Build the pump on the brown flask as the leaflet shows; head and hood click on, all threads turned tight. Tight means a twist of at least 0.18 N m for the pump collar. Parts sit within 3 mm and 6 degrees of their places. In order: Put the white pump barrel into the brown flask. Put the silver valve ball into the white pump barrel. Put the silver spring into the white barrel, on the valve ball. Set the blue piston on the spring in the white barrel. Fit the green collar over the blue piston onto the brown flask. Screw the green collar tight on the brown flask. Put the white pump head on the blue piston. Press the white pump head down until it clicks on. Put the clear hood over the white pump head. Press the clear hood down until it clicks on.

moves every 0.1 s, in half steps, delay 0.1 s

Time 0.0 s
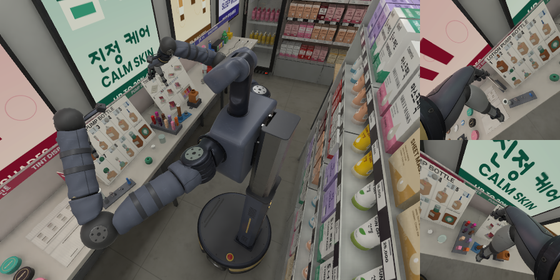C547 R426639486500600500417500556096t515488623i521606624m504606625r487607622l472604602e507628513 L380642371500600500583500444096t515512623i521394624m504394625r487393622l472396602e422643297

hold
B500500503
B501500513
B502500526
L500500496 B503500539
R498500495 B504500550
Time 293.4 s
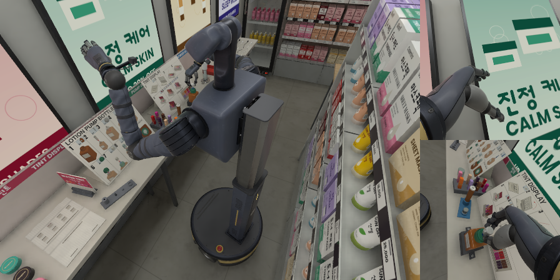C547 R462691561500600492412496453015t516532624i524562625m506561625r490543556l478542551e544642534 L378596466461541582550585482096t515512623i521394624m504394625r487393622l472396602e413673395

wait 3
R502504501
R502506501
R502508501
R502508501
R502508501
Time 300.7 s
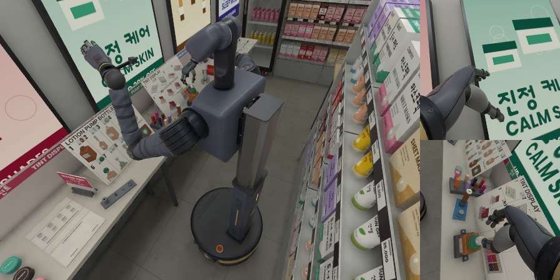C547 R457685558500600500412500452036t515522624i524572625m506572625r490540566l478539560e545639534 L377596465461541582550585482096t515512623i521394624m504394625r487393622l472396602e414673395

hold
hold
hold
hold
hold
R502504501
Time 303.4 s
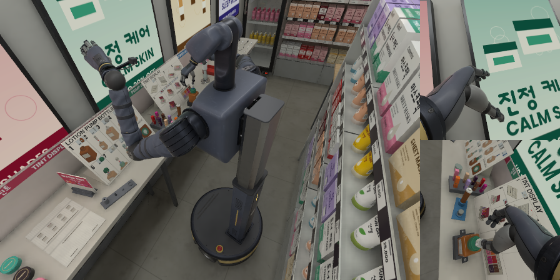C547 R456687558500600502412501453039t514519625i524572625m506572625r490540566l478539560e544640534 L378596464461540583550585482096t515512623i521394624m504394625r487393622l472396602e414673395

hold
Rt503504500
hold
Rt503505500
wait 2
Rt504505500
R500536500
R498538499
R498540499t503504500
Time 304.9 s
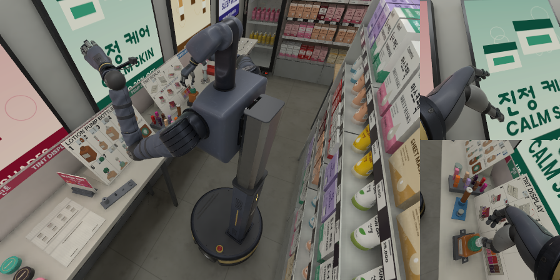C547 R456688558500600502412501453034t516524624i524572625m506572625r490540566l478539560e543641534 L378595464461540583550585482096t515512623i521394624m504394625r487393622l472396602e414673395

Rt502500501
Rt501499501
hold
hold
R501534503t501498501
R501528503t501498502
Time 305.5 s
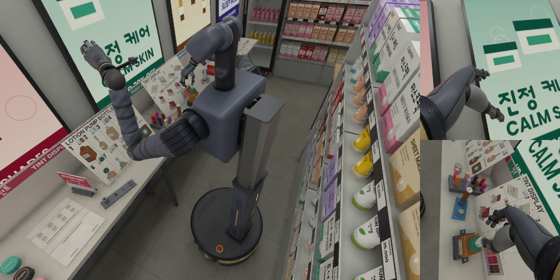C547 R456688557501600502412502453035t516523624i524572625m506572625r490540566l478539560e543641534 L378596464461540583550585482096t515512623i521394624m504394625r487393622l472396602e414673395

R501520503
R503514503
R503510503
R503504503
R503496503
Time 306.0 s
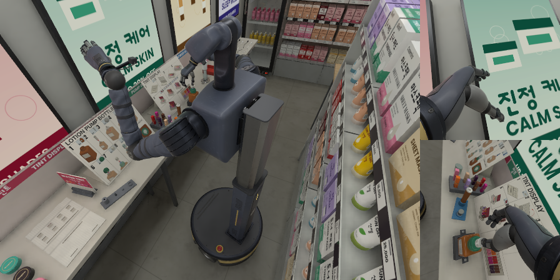C547 R456688558501600501412501452036t516522625i524572625m506572625r490540566l478539560e543641534 L378596465461541583550585482096t515512623i521394624m504394625r487393622l472396602e414673395

R505488504
R514488507t499500499
R526492512
R527498512
R522500510
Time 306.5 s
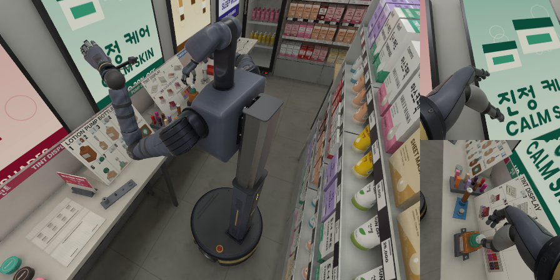C547 R459686560500600500412500452036t516521625i524572625m506572625r490540566l478539560e546640534 L377596465461541582550585482096t515512623i521394624m504394625r487393622l472396602e413673395

R512500507
hold
hold
hold
hold
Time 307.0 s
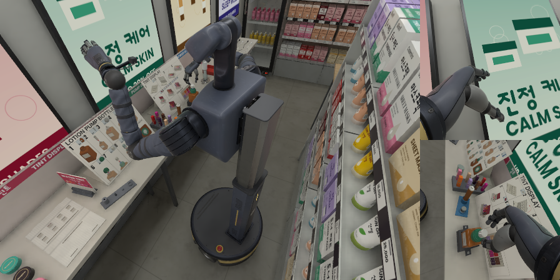C547 R462685561500600500412500452036t515521625i524572625m506572625r490540566l478539560e548640534 L377596466461541582550585482096t515512623i521394624m504394625r487393622l472396602e414673395

hold
R500512500
R500522500
R500528500
R500528500
R500522500e500500500
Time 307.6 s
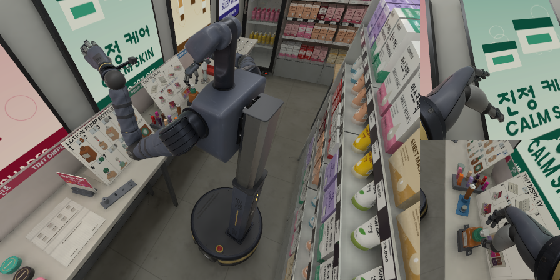C547 R462689561500600500412500452036t515521625i524572625m506572625r490540566l478539560e548641533 L377596465461541582550585482096t515512623i521394624m504394625r487393622l472396602e414673395

R500514500
R500506500
hold
hold
Rt500505499i500497500m500496500
Rt500506499i500496500m500495500
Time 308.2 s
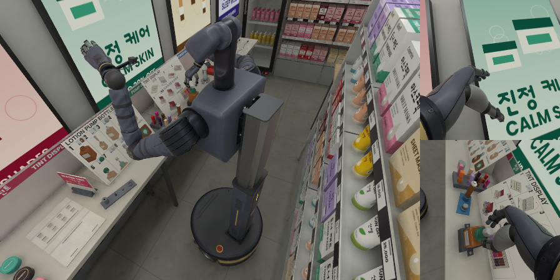C547 R462693561500600500412500452036t515521625i524572625m506572625r490540566l478539560e547641533 L377596466461541582550585482096t515512623i521394624m504394625r487393622l472396602e413673395

Rt500505500
Rt500503500i500496500m500495500
Rt500503500i500496500m500495500
Rt499504500i500496500m500495500
Ri500496500m500495500
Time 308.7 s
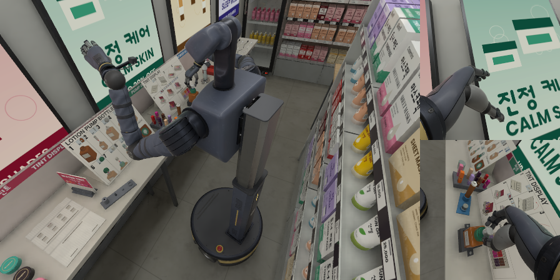C547 R462693561500600500412500452023t516528624i524567625m506565625r490540566l478539560e547641533 L377596466461541582550585482096t515512623i521394624m504394625r487393622l472396602e413673395

Rt500503500i500496500m500495500
Rt500499500i500496500m501500500
Ri500496501m500501500
Ri500496501
Rt500504499i499500499m500497499
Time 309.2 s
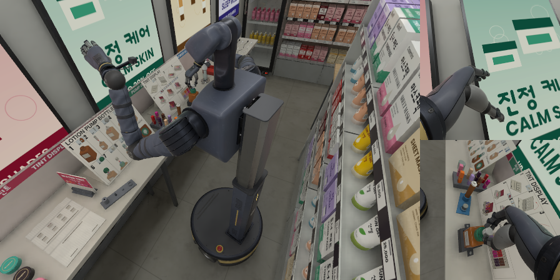C547 R462693561500600500412500452018t515528625i524561626m507562626r490540566l478539560e547641533 L377596465461541582550585482096t515512623i521394624m504394625r487393622l472396602e413673395

Rt501509498i499498498m500495498r500500498l501500498
Rt501509498r500500497
Rt501509498i499497499r500500497l501500497
R501500498500506500500i499496499m499496499r500500497
R501500498500510500500r500500497l501500498
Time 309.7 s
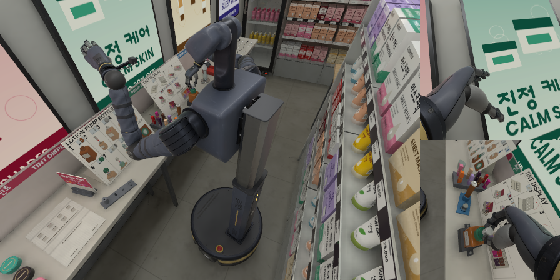C547 R462693561500600500412500452016t515530624i524561625m507561625r490540564l479539557e547641533 L377596466461541582550585482096t515512623i521394624m504394625r487393622l472396602e414673395

R500496500500508500500r500500497l500500498
R500494500r500500497l500500498
R500492500
R500494500t500508498r500501497l500501498
R500496500
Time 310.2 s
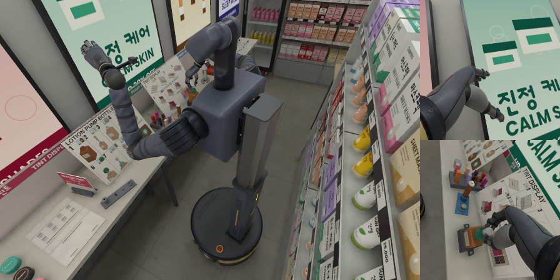C547 R462692561500600500410500457015t515531624i523561625m506561625r490540560l479539554e549641533 L377596466461541582550585482096t515512623i521394624m504394625r487393622l472396602e414673395

hold
Rr500501498l500501498
hold
hold
R500496500r499501499l500501500
R501490498
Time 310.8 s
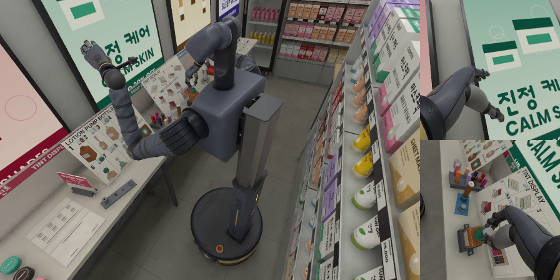C547 R462691561500600500410500457015t515531624i523561625m506561625r490542556l478541551e549641533 L377596466461541582550585482096t515512623i521394624m504394625r487393622l472396602e414673395

R501486498
R500486500
R500486500
R500488500
R500492500
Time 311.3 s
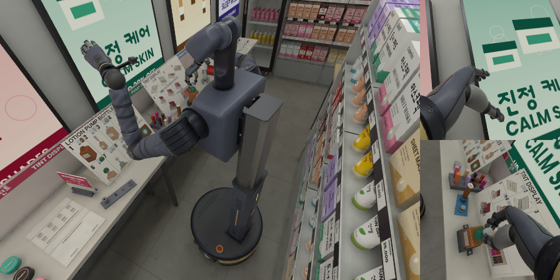C547 R462688561500600500410500457015t515531624i523561625m506561625r490542556l478542551e549640534 L377596466461541582550585482096t515512623i521394624m504394625r487393622l472396602e414673395

hold
Rt500510497i499495498m500495497r500501500
Rt500511497i499494498m500494497
Rt500512497
hold
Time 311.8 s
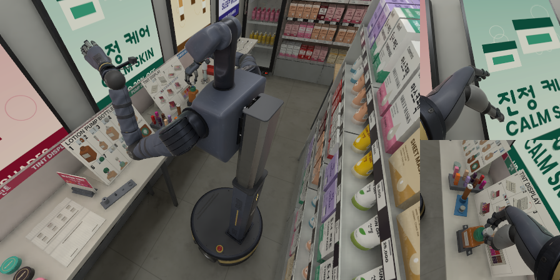C547 R462687561500600500410500457015t514531624i523561625m506560625r490543556l478542551e549640534 L377596466461541582550585482096t515512623i521394624m504394625r487393622l472396602e414673395

hold
Rt501511497
R501502498
R501510498
R500516500
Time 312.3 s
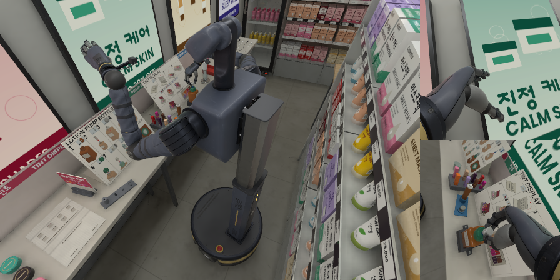C547 R462688561500600500410500457015t514531624i523561625m506560625r490543556l478542551e549640534 L377596466461541582550585482096t515512623i521394624m504394625r487393622l472396602e414673395

R500516500
R500514500
R500510500
R500508500
R500508500
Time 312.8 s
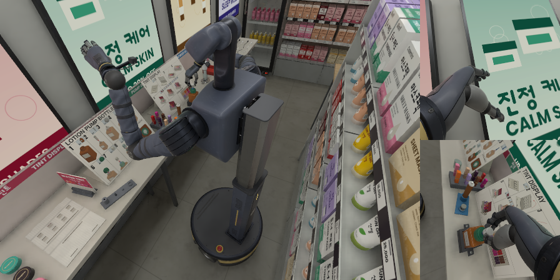C547 R462692561500600500410500457015t514531624i523561625m506560625r490543556l478542551e549641533 L377596466461541582550585482096t515512623i521394624m504394625r487393622l472396602e414673395

R500506500
hold
Rt501506498i500497499m500497499
Rt500499500i500499500m500499500
Rt500499500i500502500m500502500
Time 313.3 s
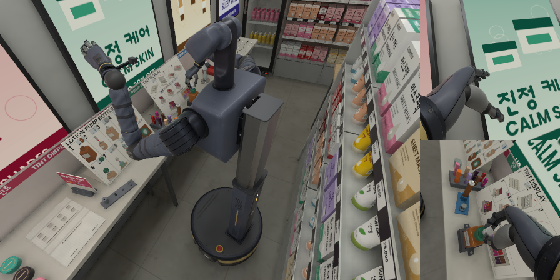C547 R462693561500600500410500457015t514530624i524561625m506561625r490543556l478542551e549642533 L377596465461541582550585482096t515512623i521394624m504394625r487393622l472396602e414673395

Rt500498500i500503500m500503500
Rt500497500i500504500m500504500
Rt500493500i500508500m500509500r500499502l500499501
Ri500508500r500500504l501498505
R501500498t501496500r500499504l500499503
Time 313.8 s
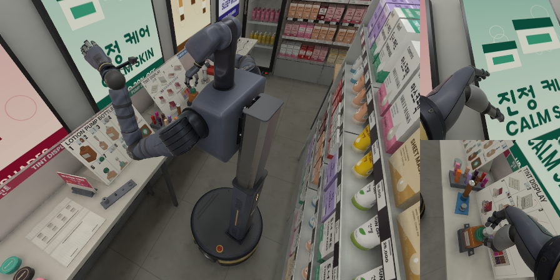C547 R462693561500600500410500457029t514524624i524568625m506568625r490542557l478541552e549642533 L377596466461541582550585482096t515512623i521394624m504394625r487393622l472396602e414673395

Rl501498504
Rr500497504l501498503
R500494500r500498504l501499504
R500482500r500499505l500500502
R498470499r500500502l500500502
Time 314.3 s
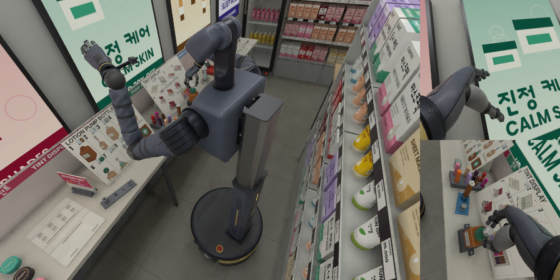C547 R462692561500600500410500457035t515522624i524572625m506571625r490540564l479539558e549642533 L377596466461541582550585482096t515512623i521394624m504394625r487393622l472396602e414673395

R496462499r500500502
R488468493
R475484486
R470500483
R479506488
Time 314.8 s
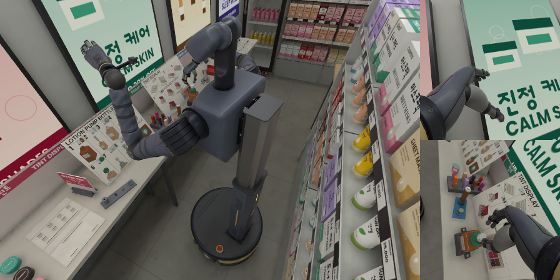C547 R458685559500600500410500457035t515522624i524572625m506571625r490540566l478539560e547640534 L378596465461541582550585482096t515512623i521394624m504394625r487393622l472396602e414673395

R489506494
hold
hold
hold
R500500500
hold
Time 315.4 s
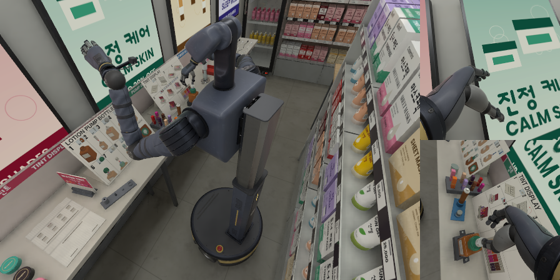C547 R456686558500600500410500457035t515522624i524572625m506571625r490540566l478539560e545640534 L378596466461541582550585482096t515512623i521394624m504394625r487393622l472396602e414673395

hold
R500504500
R499508502
R499510502
R500512500
R501518498
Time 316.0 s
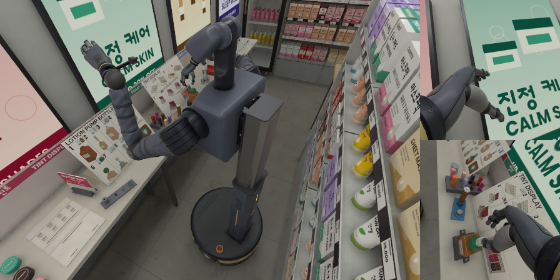C547 R456688558500600500410500457035t515522624i524572625m506571625r490540566l478539560e545641534 L378596466461541582550585482096t515512623i521394624m504394625r487393622l472396602e414673395

R501524498
R500532500
R499538502
R501538503
R501538503t501502501
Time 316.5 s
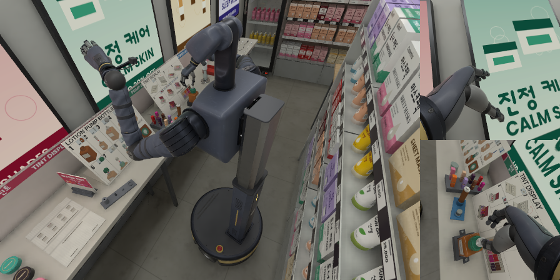C547 R456688558500600501410501457036t514520624i524572625m506571625r490540566l478539560e544641534 L378596464461540583550585482096t515512623i521394624m504394625r487393622l472396602e414673395

R501538503
Rt501503501
hold
Rt502504501
hold
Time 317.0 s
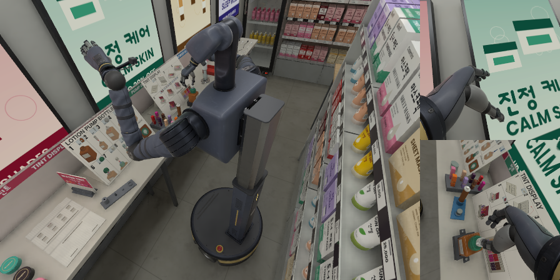C547 R456688558501600502410502457037t514520624i524572625m506571625r490540566l478539560e544641534 L378596464461540583550585482096t515512623i521394624m504394625r487393622l472396602e414674395

R501544503t502505500
R499548502t502505500
R500552500
R501556503e506512496
R501556503t502507500
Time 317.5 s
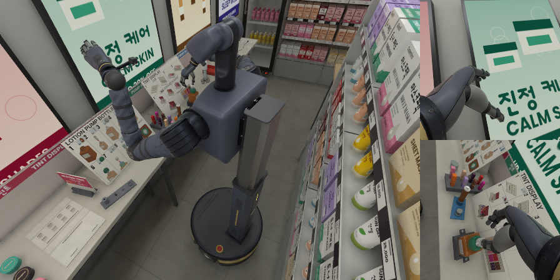C547 R456688558501600503409502458038t514519624i524572625m506571625r490540566l478539560e544641534 L378595464461540583549585482096t515512623i521394624m504394625r487393622l472396602e414673395

hold
Rt503508500
Rt503509500
hold
Rt503510500
hold
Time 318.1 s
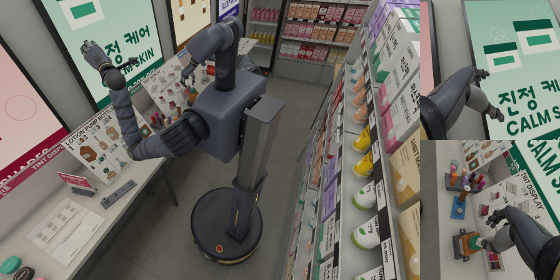C547 R456688558502600503409503458037t514519625i524572625m506571625r490540566l478539560e544641534 L378595464461540583549585482096t515512623i521394624m504394625r487393622l472396602e414673395

Rt504511500
hold
R499546502t504511500
R499536502t504512499
R499526502t504512499
R500518500
R499510497
R499502497t502506499i500503500m501503500
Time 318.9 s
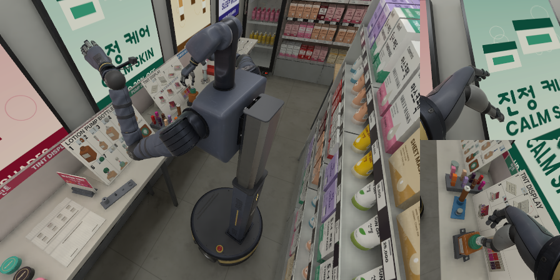C547 R456688559502600502410502457032t516524625i524572625m506571625r490540566l478539560e544640534 L378596465461541583550585482096t515512623i521394624m504394625r487393622l472396602e414673395

R499494497t501503499
R502486501497504503500t500500499
R509484503499512502500t498493500m500501500
R517488506499522502500t498492500
R522494510499526502500
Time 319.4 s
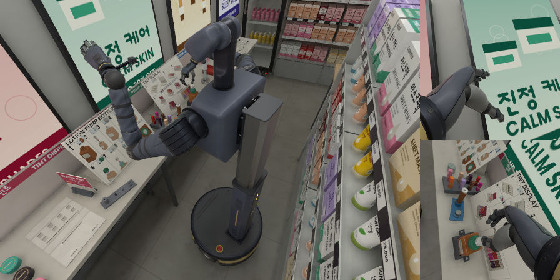C547 R457685559501600500407501462035t517524624i524574625m507574625r490540566l478539560e546640534 L377596465461541582550585482096t515512623i521394624m504394625r487393622l472396602e413673395

R521496512500526500500t499496500
R516498508500520500500
R509500503500516500500
R504500501500524500500
R502500501500536500500
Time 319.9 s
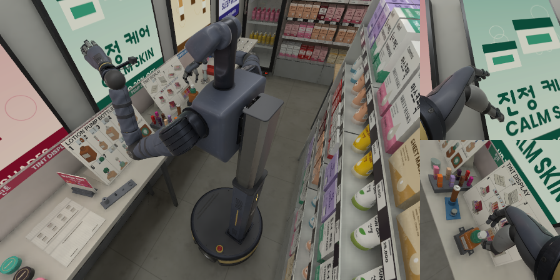C547 R461684561500600500402500482040t515519624i524574625m507574625r490540566l478539560e554638533 L377596466461541582550585482096t515512623i521394624m504394625r487393622l472396602e414673395

R500500500502554501500
R500500500502566501500
R501500498500560500500
R501500498500546500500e511486500
R500500500500526500500
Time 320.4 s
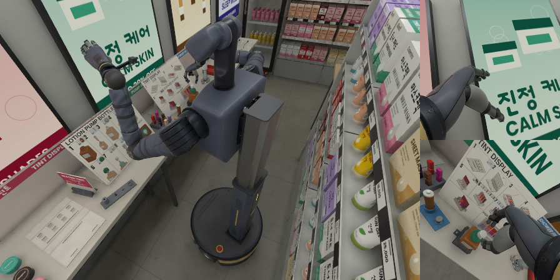C547 R461684561500600500405500531040t515519624i524574625m507574625r490540566l478539560e561636532 L378596465461541583550585482096t515512623i521394624m504394625r487393622l472396602e414673395

hold
hold
hold
hold
R500482500500498500500t500491500i500509500m500509500
R496466494500496500500
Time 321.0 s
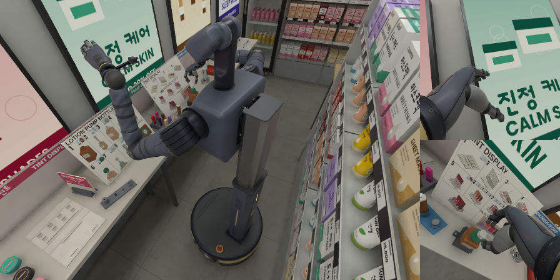C547 R461684561500600500407500537040t515519624i524574625m507574625r490540566l478539560e561634532 L378596466461541582550585482096t515512623i521394624m504394625r487393622l472396602e413673395

R485466467500492500500
R471480434500488500500
R461502415500488500500
R460520408500490500500
R458528406498488499500
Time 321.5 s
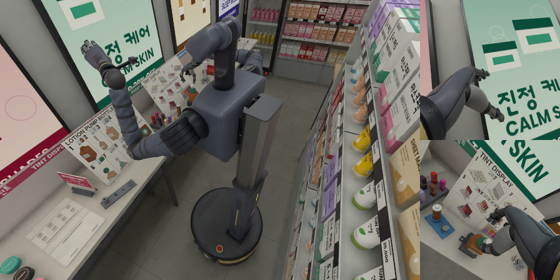C547 R456679550500600501405500530058t515510624i524583625m507583625r490540566l478539560e559634533 L378596465461541582550585482096t515512623i521394624m504394625r487393622l472396602e413673395

R458528407498486499500
R458530407500486500500
R458530406500486500500
R458528406500486500500
R458528406500488500500e446526497
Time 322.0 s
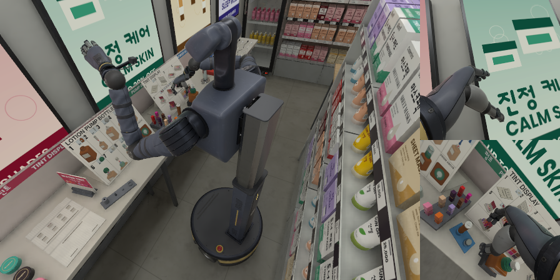C547 R445686524500600500402500519058t515510624i524583625m507583625r490540566l478539560e548641534 L378596466461541582550585482096t515512623i521394624m504394625r487393622l472396602e413673395

R458528406500488500500e440524495
R458528407500486500500
R458528407500486500500
R460528406499488502500
R460528406499490502500
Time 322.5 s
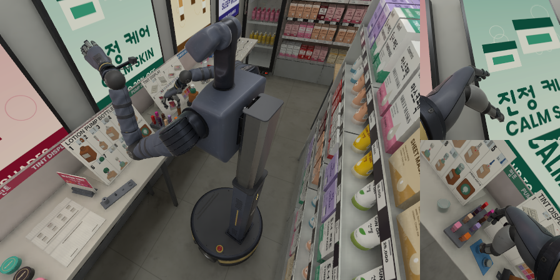C547 R433694500501600500400501506058t515510624i524583625m507583625r490540566l478539560e531649531 L377596466461541582550585482096t515512623i521394624m504394625r487393622l472396602e413673395

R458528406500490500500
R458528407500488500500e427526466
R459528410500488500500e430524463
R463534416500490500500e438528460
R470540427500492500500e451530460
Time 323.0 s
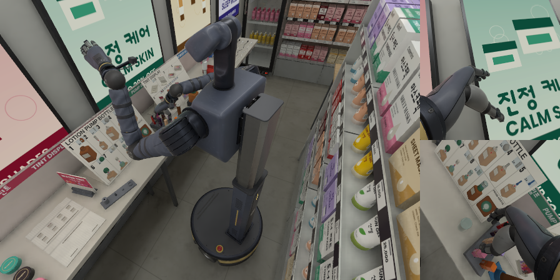C547 R422702475500600500400500496058t515510624i524583625m507583625r490540566l478539560e512657523 L377596465461541582550585482096t515512623i521394624m504394625r487393622l472396602e414673395

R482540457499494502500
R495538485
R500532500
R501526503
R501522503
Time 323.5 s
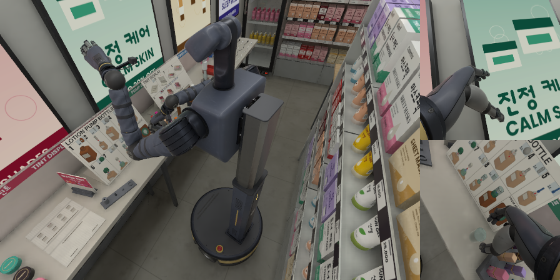C547 R417712465500600500400500492058t515510624i524583625m507583625r490540566l478539560e505663517 L377596465461541582550585482096t515512623i521394624m504394625r487393622l472396602e414673395

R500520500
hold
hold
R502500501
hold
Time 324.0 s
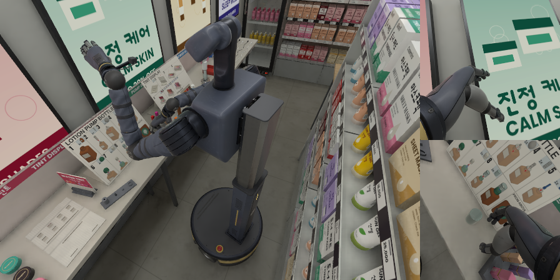C547 R417715465500600500400500492058t515510624i524583625m507583625r490540566l478539560e506665516 L377596465461541582550585482096t515512623i521394624m504394625r487393622l472396602e414673395

R500500500
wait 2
R490500486500496500500
R481500471500494500500
R469500452500490500500
R463500444500488500500
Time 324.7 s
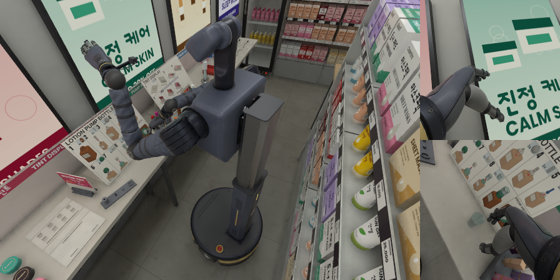C547 R414716461500600500401500489058t515510624i524583625m507583625r490540566l478539560e504665514 L378596466461541582550585482096t515512623i521394624m504394625r487393622l472396602e414673395

R469498452500490500500
R481498471500494500500e471492485
R492500488500496500500e487492495
R499500497
hold
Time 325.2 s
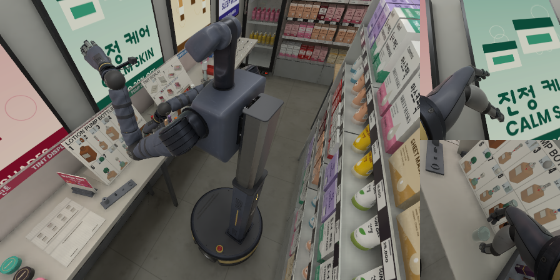C547 R408716452500600500402500482058t515510624i524583625m507583625r490540566l478539560e495665508 L377596465461541582550585482096t515512623i521394624m504394625r487393622l472396602e414673395

hold
hold
R500510500500498500500t500503500i500499500m500499500
R500520500500496500500t500509500i500496500m500497500r500500499l501501499
R500526500t500503500i500499500m500499500r500501500l501500500
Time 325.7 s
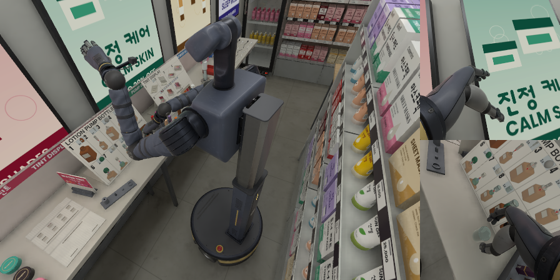C547 R408717452500600500402500480056t515512624i524583625m507583625r490540566l478539560e495665508 L377596465461541583550585482096t515512623i521394624m504394625r487393622l472396602e414673395

R500524500t500508499i500495500m500496499r500500499l500500499
R501520498t499498500i500499500m500498500r500500501l500500501
R501516498t499502500i500496500m500496500
R500508500t500502501i500495501m500496501
R500502500499502502500i500495500m500495500
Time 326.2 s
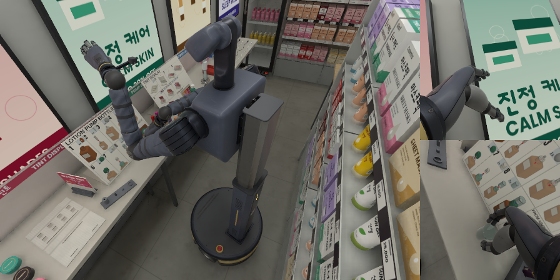C547 R408722452500600500402500480046t515517624i524578625m506578625r490540567l479539560e496668507 L377596465461541582550585482096t515512623i521394624m504394625r487393622l472396602e414673395

Rt500504500i500495500m500495500r500500499
R500498500500502500500t500504500i500494500m500495500
Rt500504500m500495500
R500500500t500499500i500498500m499500500
Rt500506499i500498499m500498499l500500499
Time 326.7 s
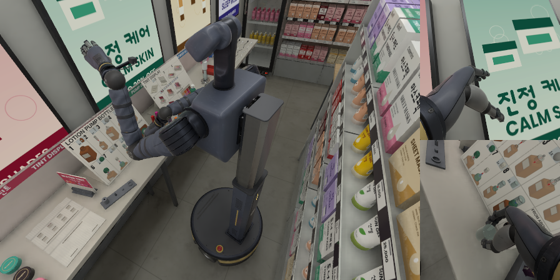C547 R408722452500600500402500481036t515520625i524571626m506572626r490540566l479539560e496668507 L377596465461541582550585482096t515512623i521394624m504394625r487393622l472396602e414673395

Rt501514497i499495498m500495498r500500497l500500497
Rt502519496i499492498m500492498l501500497
Rm500492498r500500497
R500496500i499491498m500491497r500500497l501501497
R500480500
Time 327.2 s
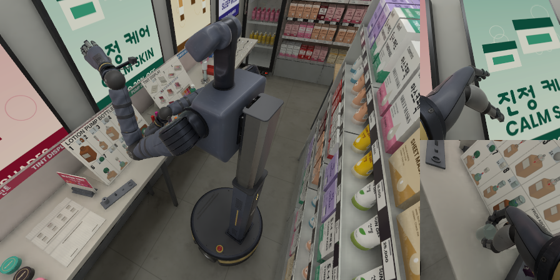C547 R408722452500600500402500481034t515522624i524571625m506572625r490540563l479539557e496668507 L377596465461541582550585482096t515512623i521394624m504394625r487393622l472396602e414673395

R501460503r500500497l500500498
R509436516t501517496m500492498r500501497l500500498
R517420534
R525420554r500501498l500501498e524452551
R532428568
